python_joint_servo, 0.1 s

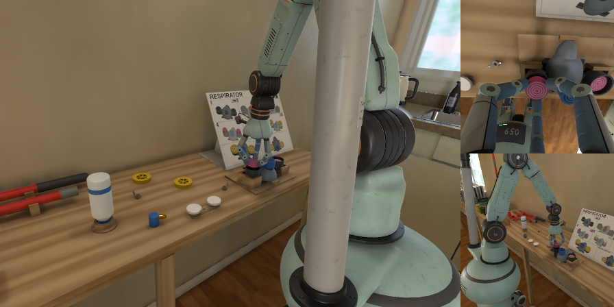R joints 16 13 132 5 25 96, 329 -103 91, 4 -2 -100, -45 -90 0, 33, tips 0 -25 145, 21 12 145, -21 12 145. Torso joints 254. Base. Camera -208 497 438, 68 -62 -38, -65 -76 8
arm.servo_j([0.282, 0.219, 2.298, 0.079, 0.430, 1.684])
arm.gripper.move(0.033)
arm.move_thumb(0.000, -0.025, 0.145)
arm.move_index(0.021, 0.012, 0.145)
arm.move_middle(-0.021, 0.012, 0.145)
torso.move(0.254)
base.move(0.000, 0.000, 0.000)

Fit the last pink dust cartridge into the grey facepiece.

arm.servo_j([0.280, 0.242, 2.302, 0.083, 0.403, 1.681])
arm.gripper.move(0.018)
arm.move_thumb(0.000, -0.013, 0.140)
arm.move_index(0.004, 0.003, 0.137)
arm.move_middle(-0.005, 0.002, 0.137)
